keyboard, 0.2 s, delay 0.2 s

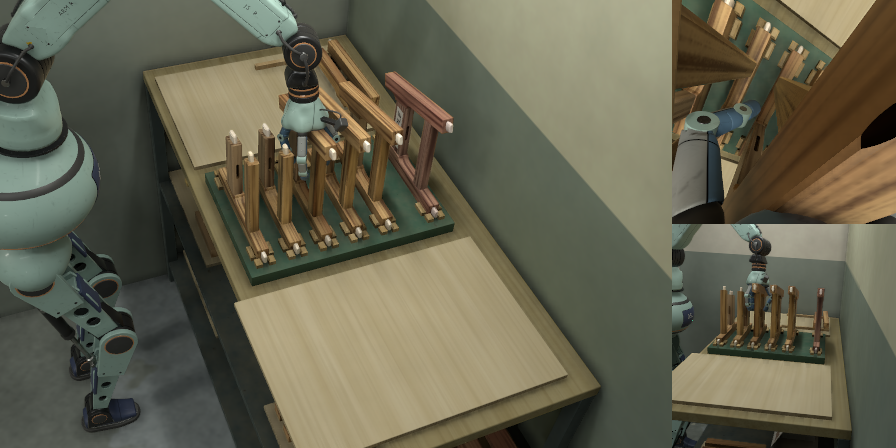R 19 1143 1265, 9 98 -20, -92 1 -39, 62, tips 0 -39 146, 33 19 147, -34 20 146. Base. Camera 1315, 5 72 69, 100 -7 0

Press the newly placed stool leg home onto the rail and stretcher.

> a1 f7 w2 i1
